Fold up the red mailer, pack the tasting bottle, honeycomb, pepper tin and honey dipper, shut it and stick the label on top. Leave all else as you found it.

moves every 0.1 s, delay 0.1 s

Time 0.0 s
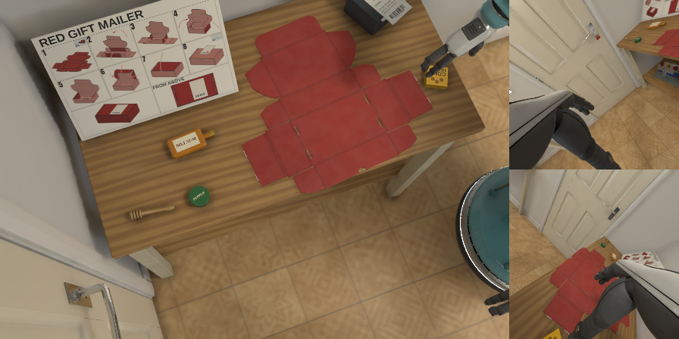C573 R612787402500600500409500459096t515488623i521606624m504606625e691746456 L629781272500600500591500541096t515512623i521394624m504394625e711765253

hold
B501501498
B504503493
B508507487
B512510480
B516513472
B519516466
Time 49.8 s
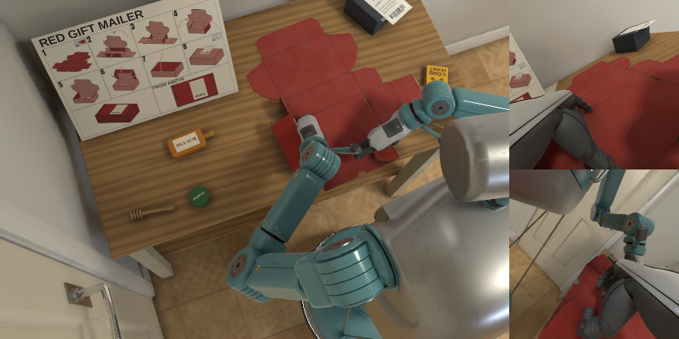C573 R571833361476597489412474459024t516520606i516574608m506544574e673793365 L539834373522597511541501409075t516516622i516396624m506456574e500797282

R504479507501500498500t500499500 Li500514503
R509466513502500497500t500499500 Lt499483504
R512464519502500496500 Lt498483504
R514471527501500496500t500501500
R515482536501500496500t500501500 L501515497t498484504i500514503
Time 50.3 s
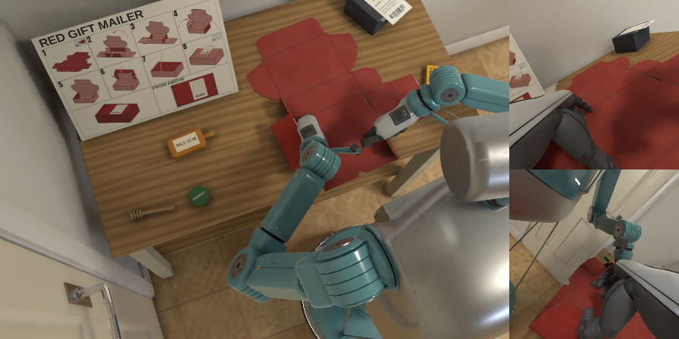C573 R575820366481598492411479459026t516518606i516574608m506544574e674789370 L539834373522597511541501409075t516516622i516396624m506456574e500797282

R515493542501500496500 Lt498485504
R513500547502500495500 Li499514503
R508506549502500496500 Lt497486503
R502510550501500497500 Lt497487503
R498513549501500497500
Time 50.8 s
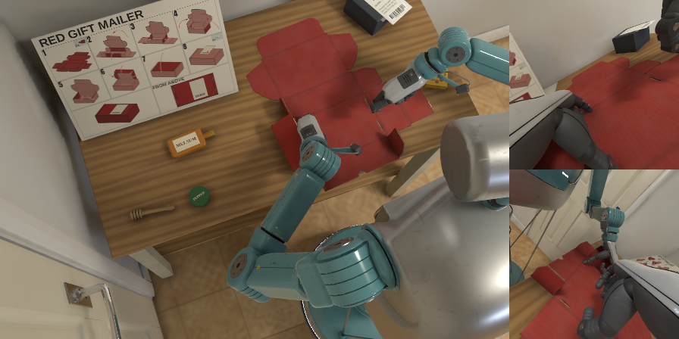C573 R582819389488599495410487458025t516519606i516574608m506544574e674782378 L539834373522597512541501409075t515516622i515396624m506456574e500797282

R496515548501500497500 Lt497488503i500514503
R496519546
R497523542501500498500 Lt497490502
R498525534
R498524524
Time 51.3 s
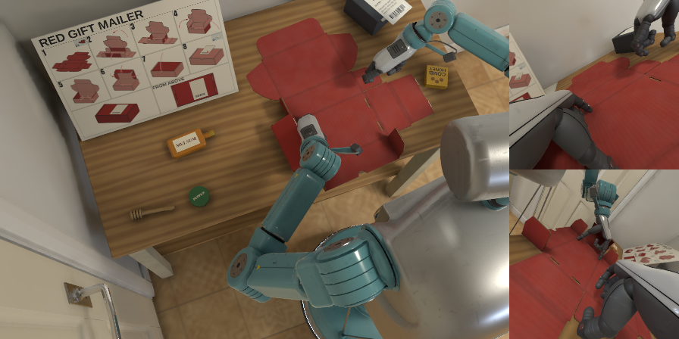C573 R580828412492600495410490458025t516519606i516574608m506544574e662780384 L539834373522597511541501409075t515516621i515396624m506456574e500797282

R499516513
R499507505501501500500
Lt496491501
hold
hold
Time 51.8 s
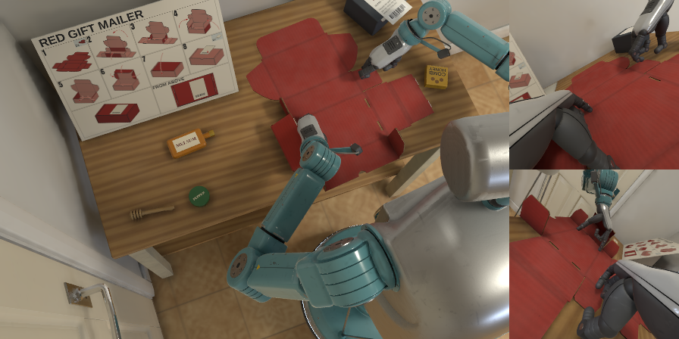C573 R580833417492600496410491458025t516519606i516574608m506544574e656781385 L539834373522597511541501409075t515515622i515395624m506456574e500797283

Lt494491501
R500501501 Lt495491501
R500502502
Lt494490502
Lt495490502
hold
